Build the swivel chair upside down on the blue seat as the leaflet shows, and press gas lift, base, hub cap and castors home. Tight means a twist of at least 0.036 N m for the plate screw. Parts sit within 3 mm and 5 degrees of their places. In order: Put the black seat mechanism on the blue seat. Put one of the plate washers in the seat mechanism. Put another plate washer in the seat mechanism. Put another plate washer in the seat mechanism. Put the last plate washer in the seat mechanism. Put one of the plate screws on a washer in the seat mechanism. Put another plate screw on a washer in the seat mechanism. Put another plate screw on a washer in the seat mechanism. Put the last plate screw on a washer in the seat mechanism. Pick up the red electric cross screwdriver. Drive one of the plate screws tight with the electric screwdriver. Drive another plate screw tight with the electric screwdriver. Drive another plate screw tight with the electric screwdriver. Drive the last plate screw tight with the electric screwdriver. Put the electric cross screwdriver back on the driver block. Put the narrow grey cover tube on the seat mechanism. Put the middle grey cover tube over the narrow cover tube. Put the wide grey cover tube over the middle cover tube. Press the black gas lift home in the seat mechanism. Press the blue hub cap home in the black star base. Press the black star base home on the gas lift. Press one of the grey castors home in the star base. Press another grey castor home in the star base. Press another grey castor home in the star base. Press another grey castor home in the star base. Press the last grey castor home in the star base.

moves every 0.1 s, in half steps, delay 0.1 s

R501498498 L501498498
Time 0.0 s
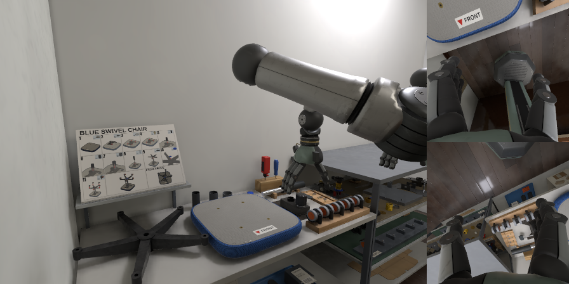C509 R679556460500600500400500491126t500425645i523574647m500574647r477574647e744462429 L579571441500600500599500510126t500576645i523426647m500426647r477426647e524475398

B502501503
B507503512
B514505525
B520508537
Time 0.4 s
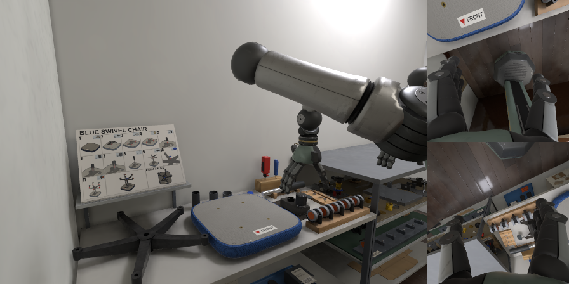C509 R676556462499600500401499488126t500425645i523574647m500574647r477574647e742462432 L576570440500600500599500513126t500576645i523426647m500426647r477426647e522475398

B526510547
B531513557
B536515565
B539517571
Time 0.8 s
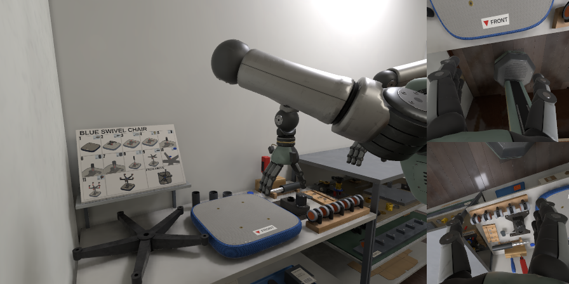C509 R650556477499600500404499473126t500425645i523574647m500574647r477574647e723462454 L555570439500600500596500528126t500576645i523426647m500426647r477426647e510475390

B540517574
B541518577
B541518576
B539518572
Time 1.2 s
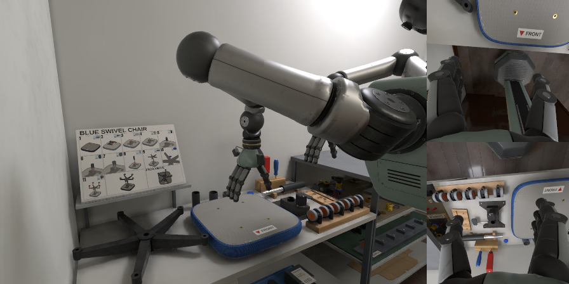C509 R609556490500600500412500452126t500425645i523574647m500574647r477574647e686462484 L525571432500600500587500549126t500576645i523426647m500426647r477426647e493475373

B536516568
B533514562
B529512553
B524510544
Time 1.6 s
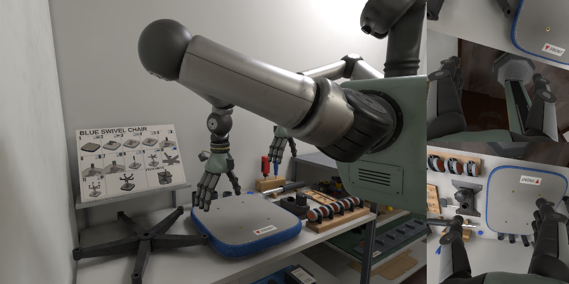C509 R571556493500600500424500435126t500425645i523574647m500574647r477574647e647462503 L501571419501600500576499566126t500576645i523426647m500426647r477426647e481475355

B517507532
B510504520
hold
hold
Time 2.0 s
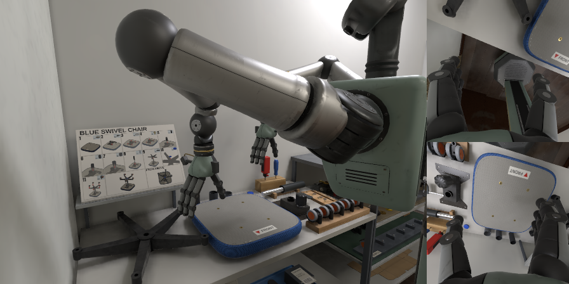C509 R555556491500600500430500429126t500425645i523574647m500574647r477574647e626462509 L491571412501600500569499572126t500576645i523426647m500426647r477426647e476475344

hold
hold
hold
hold
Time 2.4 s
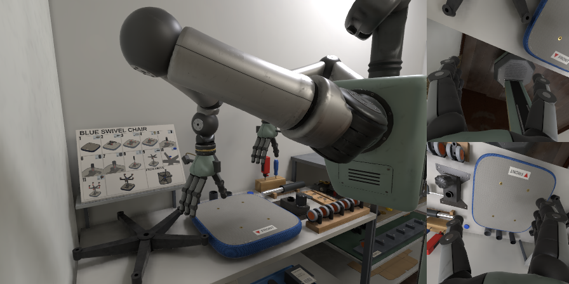C509 R556556491500600500429500429126t500425645i523574647m500574647r477574647e626462509 L492570412500600500570500572126t500576645i523426647m500426647r477426647e477475344

hold
hold
R507502502500492500500t500501500i500499500m500499500r500499500 L505500503500492500500
R512508507500482500500t500505500i500495500m500495500r500495500 L504506507502482499500
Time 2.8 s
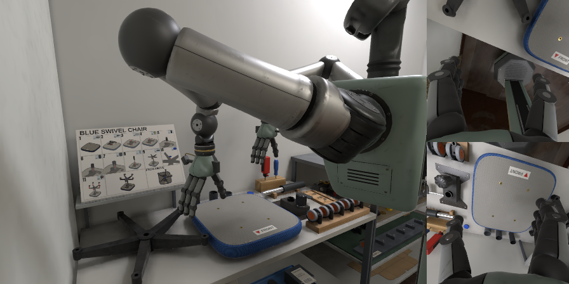C509 R556556492500600500430500429126t500425645i523574647m500574647r477574647e625462509 L492571412500600500569500572126t500576645i523426647m500426647r477426647e477475344

R523518517500468500500t500508500i500492500m500492500r500492500 L505514513504466499500
R531524523500454500500t500510500i500490500m500490500r500490500 L507518519503452497500
R539530529500442500500t500510500i500490500m500490500r500490500 L509522525503440497500
R542534533500436500500t500508500i500496500m500496500r500496500e534512512 L509524527505432497500e493516522
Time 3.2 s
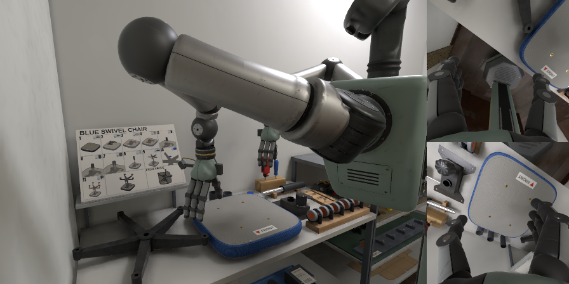C509 R561561496500600500453500412112t500434646i523564647m500564647r477564647e629464511 L493574416502600502545497589126t500576645i523426647m500426647r477426647e475477347

R544536534500432500500t500506499i500496499m500496499r500496499e536512509 L511528528505428495500e491518521
R544534534500430500500t500502499i500496499m500496499r500496499e538528517 L511528526505426495500e492522523
R544534532500430500500t500502501i500496500m500496500r500496500e540540520 L509526527504426493500e491520521
R544536534500430500500t500497500i500499500m500499500r500499500 L510526529504426493500
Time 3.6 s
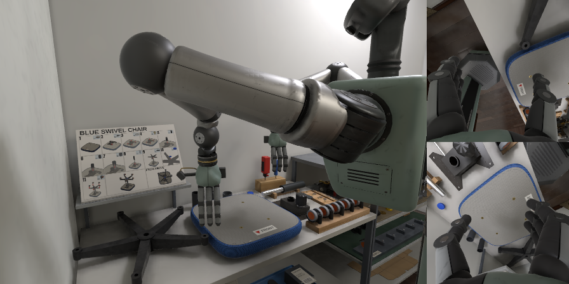C509 R570569504500600500503500400099t500440645i523557646m500557646r477557646e637468514 L494581422503600507491494599126t500576645i523426647m500426647r477426647e474481351

R544536534500430500500t500501499 L511526528504430491500
R544534532500430500500t500504500i500497500m500497500r500497500e539538515 L509528527504428491500
R544534532500432500500t500515501i500492501m500492501r500492501e538540513 L509528527503428489500
R544534534500432500500t500501500i500499500m500499500r500499500e537530507 L509526527503430489500
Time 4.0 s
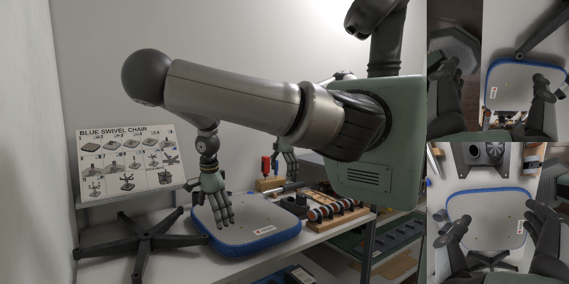C509 R580577511500600499553499415096t500442645i523555647m500555647r477555647e647476517 L496587429505599511440494580126t500576645i523426647m500426647r477426647e472487355

R542534534500430500500i500503500m500503500r500503500e537534507 L509524525501436489500
R542534533500430500500e537540507 L507520519502446491500
R544536532501430502500 L505514513500462494500
R544534532501430502500i500501500m500501500r500501500e535538501 L506506507501478496500
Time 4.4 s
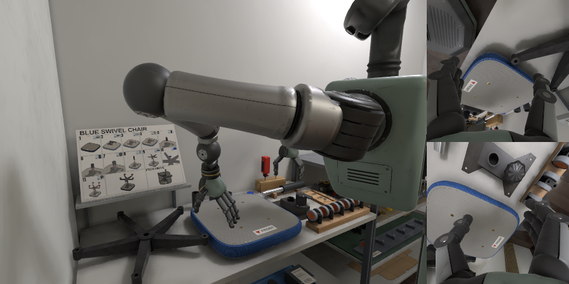C509 R589585519500600499589499454096t500442645i523556647m500556647r477556647e656484519 L497592434506599515411499545126t500576645i523426647m500426647r477426647e471492359

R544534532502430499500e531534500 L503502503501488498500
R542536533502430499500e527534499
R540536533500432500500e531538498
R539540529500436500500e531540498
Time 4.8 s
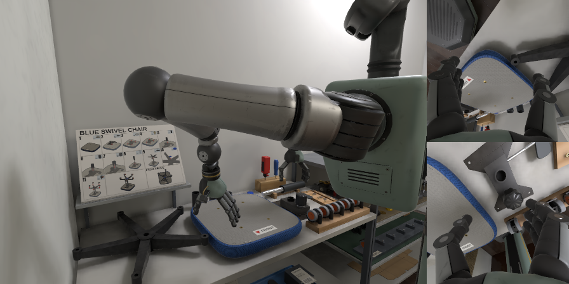C509 R598594527500600499600500505097t500442645i523557647m500557647r477557647e664492519 L498593435507599516408500538126t500576645i523426647m500426647r477426647e471493360

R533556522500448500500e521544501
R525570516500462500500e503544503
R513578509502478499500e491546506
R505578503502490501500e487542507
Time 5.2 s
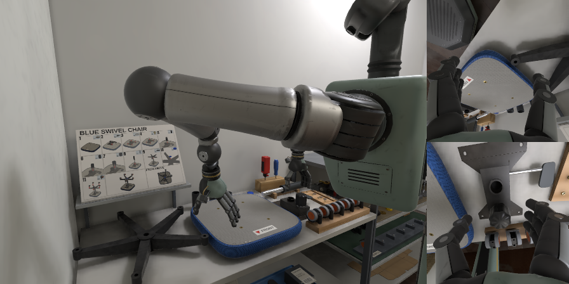C509 R605608532501600499592500539097t500442645i523557647m500557647r477557647e669502519 L498593435507599516408500538126t500576645i523426647m500426647r477426647e471493359

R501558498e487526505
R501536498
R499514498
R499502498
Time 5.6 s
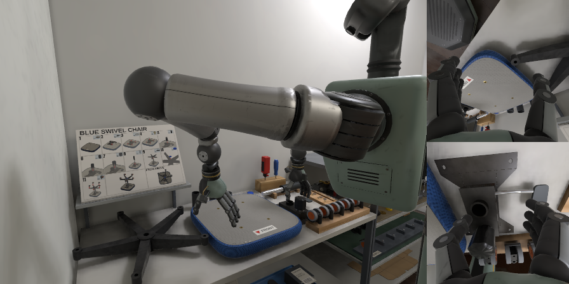C509 R605619533500600500591500542097t500442645i523557647m500557647r477557647e667508520 L498593435507599516408500538126t500576645i523426647m500426647r477426647e471493359

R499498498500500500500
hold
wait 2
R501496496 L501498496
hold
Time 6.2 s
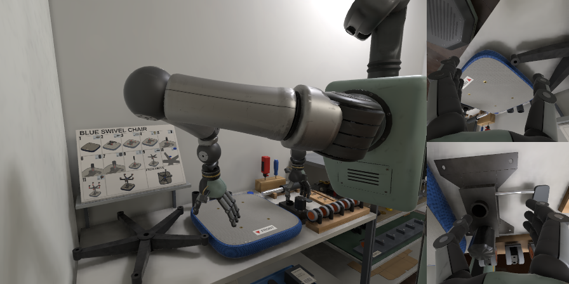C509 R605619533500600500591500542097t500442645i523557647m500557647r477557647e666508520 L498593435507599516408500538126t500576645i523426647m500426647r477426647e471493359

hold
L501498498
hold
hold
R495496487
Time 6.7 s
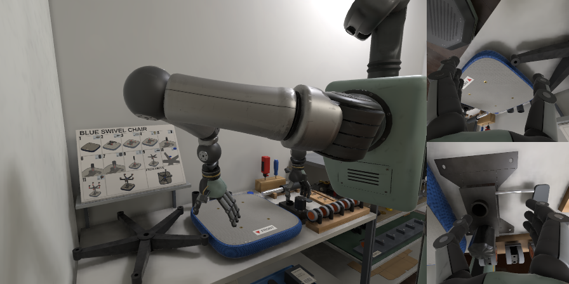C509 R605619532500600500591500542097t500442645i523557647m500557647r477557647e666508520 L498593434507599516408500538126t500576645i523426647m500426647r477426647e471493359

R488498476
R482500463
R480500454
R481498459
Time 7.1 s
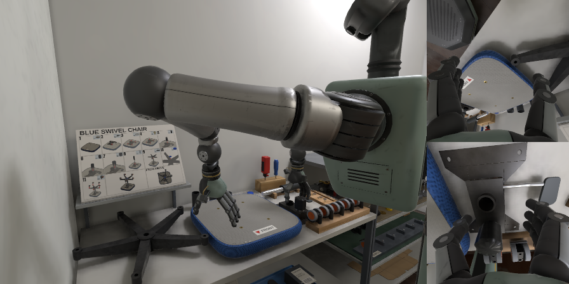C509 R602619527500600500591500542097t500442645i523557647m500557647r477557647e665508520 L498593434507599516408500538126t500576645i523426647m500426647r477426647e471493359

R486498471
R494498483
R498498494
hold
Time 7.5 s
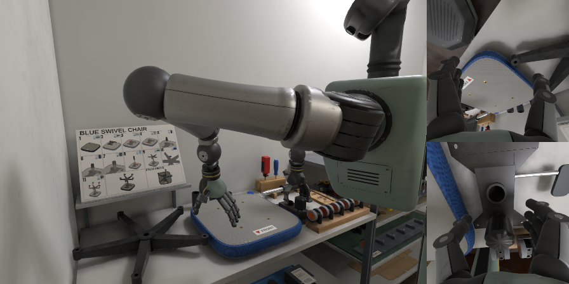C509 R599619521500600500591500542097t500442645i523557647m500557647r477557647e662509521 L498593434507599516408500538126t500576645i523426647m500426647r477426647e471493359

hold
R500508500
R500518500
R499526498501502502500
R499532498
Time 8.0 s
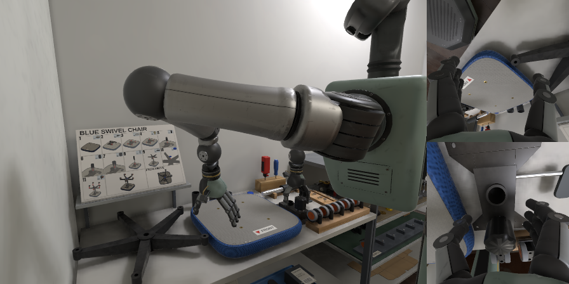C509 R599622522500600500591500541097t500442645i523557647m500557647r477557647e661510521 L498593434507599516408500538126t500576645i523426647m500426647r477426647e471493359

R501536498e490526501
R501534498e492530500
R501528498e492516502
R502518499e492508502
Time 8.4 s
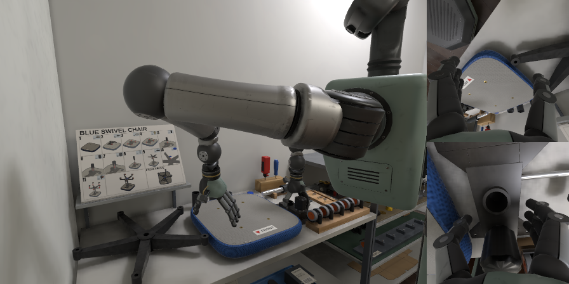C509 R599630521500600500591500541097t500442645i523557647m500557647r477557647e660514521 L498593434507599516408500538126t500576645i523426647m500426647r477426647e471493359

R499506498
hold
R501500498
hold
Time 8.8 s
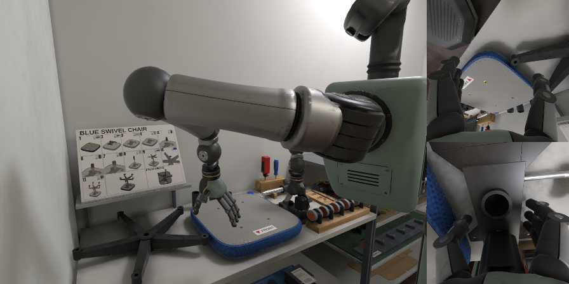C509 R599632521499600500591501541097t500442645i523557647m500557647r477557647e659515522 L498593434507599516408500538126t500576645i523426647m500426647r477426647e471493359

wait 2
Rt500504500i500497500m500497500r500497500
Rt500505500i500496500m500496500r500496500
Ri500496500m500496500r500496500
Ri500495500m500495500r500495500
Rt500502500i500495500m500495500r500495500
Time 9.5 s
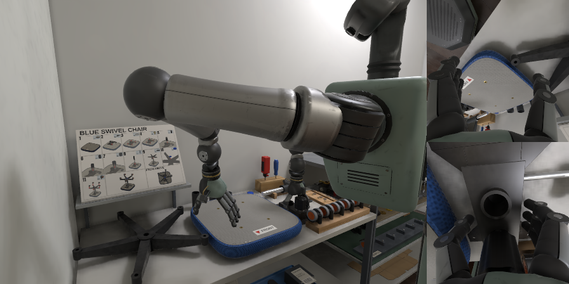C509 R599632521499600500591501541089t500446645i523553647m500553647r477553647e659516522 L498593434507599516408500538126t500576645i523426647m500426647r477426647e471493359

Ri500495500m500495500r500495500
Rt500503500i500495500m500495500r500495500
Rt500503500i500495500m500495500r500495500
Rt500504500i500495500m500495500r500495500
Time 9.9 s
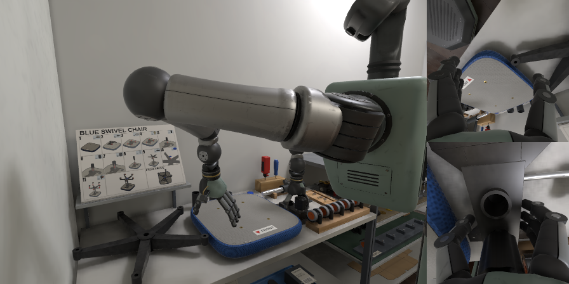C509 R599632521499600500591501541082t500448645i523547647m500547647r477547647e659516522 L498593434507599516408500538126t500576645i523426647m500426647r477426647e471493359

Rt500504500i500495500m500495500r500495500
Rt500504500i500495500m500495500r500495500
Rt500504500i500495500m500495500r500495500
Rt500504500i500501500m500501500r500501500
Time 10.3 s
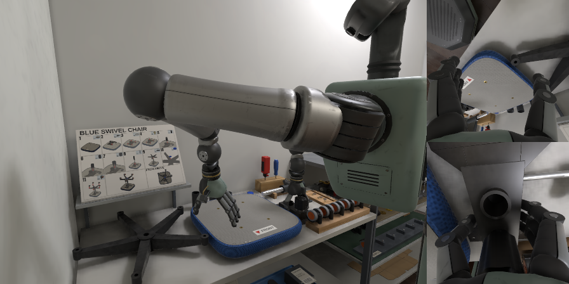C509 R600632521500600500591500541073t500452645i523542647m500543647r477543647e659516522 L498593435507599516408500538126t500576645i523426647m500426647r477426647e471493359

Rt500504500i500501500m500501500r500501500
Rt500504500
Rt500504500
Rt500505500
Rt500505500
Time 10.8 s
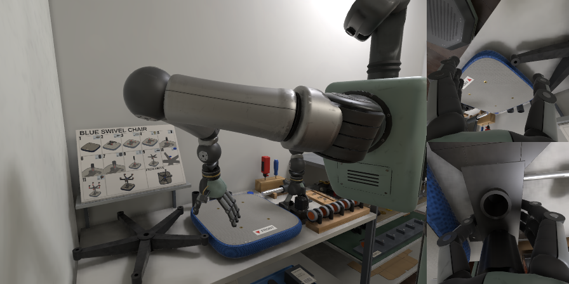C509 R600632521499600500591500541069t500457645i523543647m500543647r477544647e659516522 L498593434507599516408500538126t500576645i523426647m500426647r477426647e471493359

Rt500500499
Rt500511499i500493500m500493500r500493500
Rt500523496i500487499m500487499r500487499
Rt500532492i500482498m500482498r500482498
hold
Rt500533491i500481497m500481497r500481497
Rt500532491
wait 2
R499494498
R500490500
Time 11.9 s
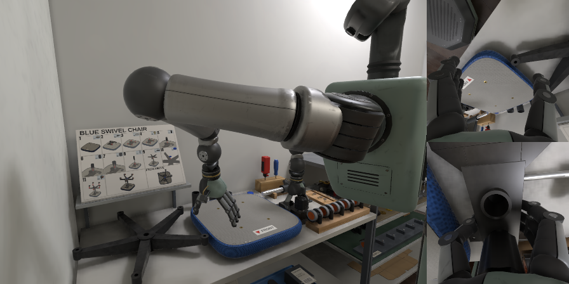C509 R599632521499600500591500541064t500460645i523541647m500542647r477542647e659516522 L498593434507599516408500538126t500576645i523426647m500426647r477426647e471493359

R500480500
R500468500
R499452504
R498432509502498499500
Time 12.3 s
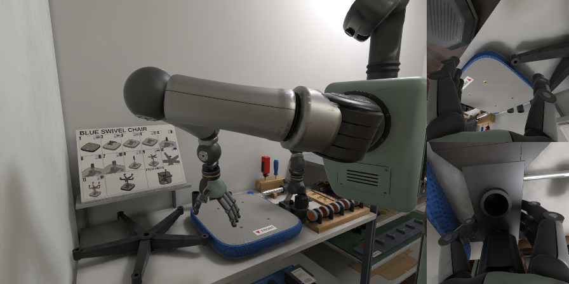C509 R600630522499600500591501541064t500460645i523541647m500542647r477542647e660515521 L498593435507599516408500538126t500576645i523426647m500426647r477426647e471493359

R490422509
R479422506502500501500
R461424500
R447426493501500502500
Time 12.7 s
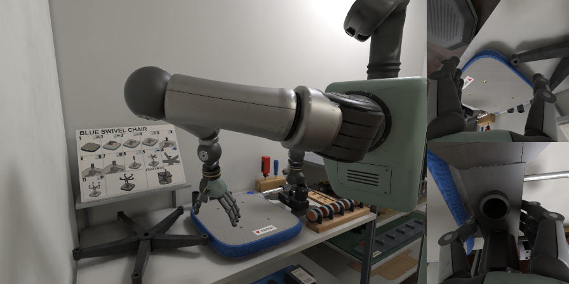C509 R598617524500600501591500542064t500460645i523541646m500542647r477542647e663510521 L498593435507599516408500538126t500576645i523426647m500426647r477426647e471493359

R429436481499500504500
R421450473501500502500m500480497r500478497
R419464466e419478513
R413474461e409482509
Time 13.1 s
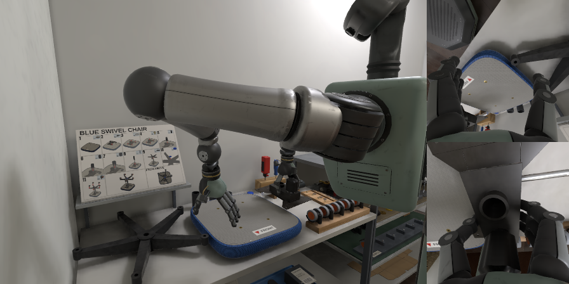C509 R585606521499600501590501543064t500461645i523541647m500542647r477544647e653506523 L498593434507599516408500538126t500576645i523426647m500426647r477426647e471493359

R412482455501498502500e403490503
R413490452
R415492452
R415496452500498500500
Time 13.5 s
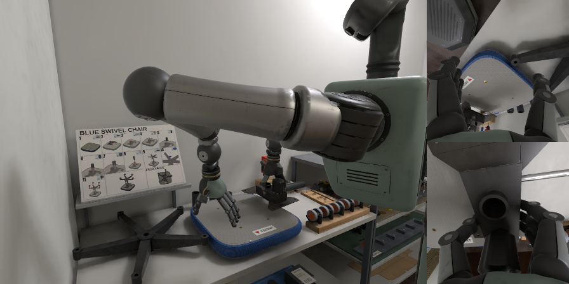C509 R565603512498600501590501544064t500460645i523541647m500542647r477543647e633504524 L498593435507599516408500538126t500576645i523426647m500426647r477426647e471493359

R416502454
R417506453500498500500
R426510455
R434512460500498500500
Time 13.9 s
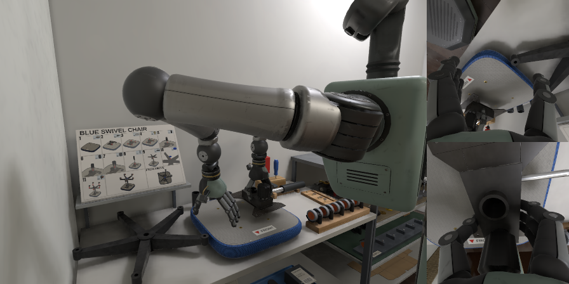C509 R547606502499600501589501545064t500460645i523541647m500542647r477543647e613506520 L498593435507599516408500538126t500576645i523426647m500426647r477426647e471493359

R448510466
R460508473500500500500
R475504484
R487500491
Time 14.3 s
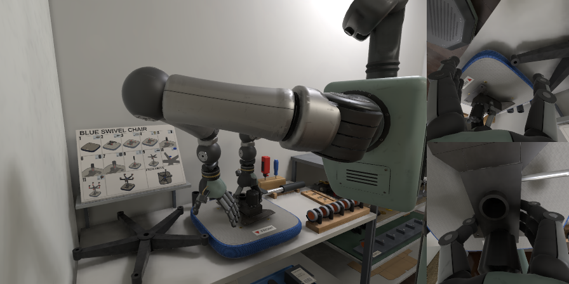C509 R534610494499600500589500545064t500460645i523541647m500542647r477543647e599510514 L498593434507599516408500538126t500576645i523426647m500426647r477426647e471493359

R495494497
hold
hold
hold
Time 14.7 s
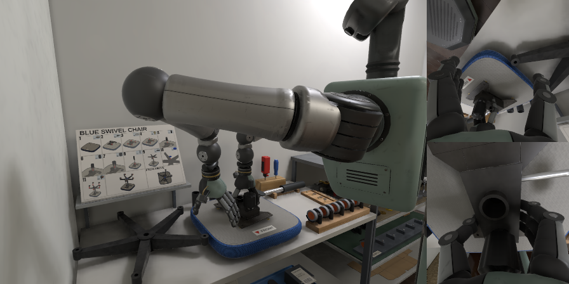C509 R532612493499600500589501545064t500460645i523541647m500542647r477543647e597511513 L498593434507599516408500538126t500576645i523426647m500426647r477426647e471493359

hold
hold
R504488499
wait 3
R502492499499500498500
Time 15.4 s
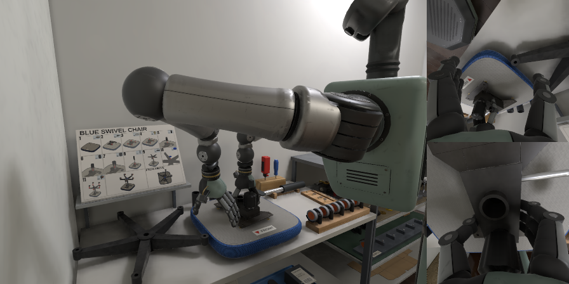C509 R532612493499600500589501545064t500460645i523541647m500542647r477543647e597511513 L498593434507599516408500538126t500576645i523426647m500426647r477426647e471493359

R502494499498500499500
R504494499496502501500
R504494501494504502500
R502496499494504502500
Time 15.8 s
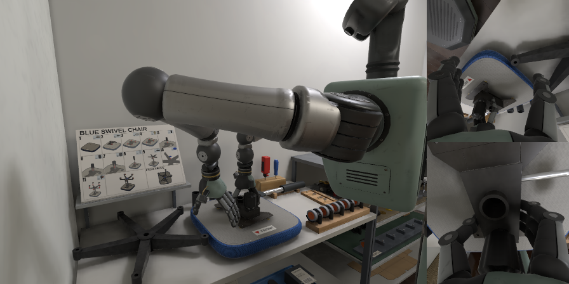C509 R532612493499600498590502545064t500460645i523541647m500542647r477543647e597511513 L498593434507599516408500538126t500576645i523426647m500426647r477426647e471493359

R502498499494502502500
R502496499494502502500
R502496501494504502500
hold
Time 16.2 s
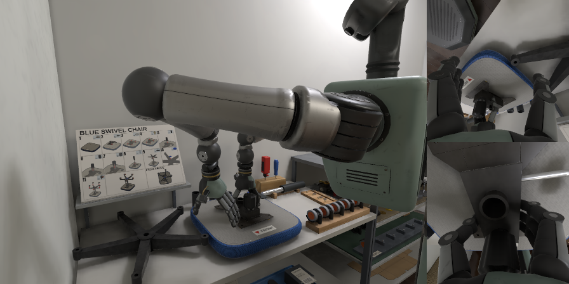C509 R532614493498600493590505542064t500460645i523541647m500542647r477543647e599513514 L498593434507599516408500538126t500576645i523426647m500426647r477426647e471493359

R504496499496502501500
R501496498e498494499
R502496499
R502498499
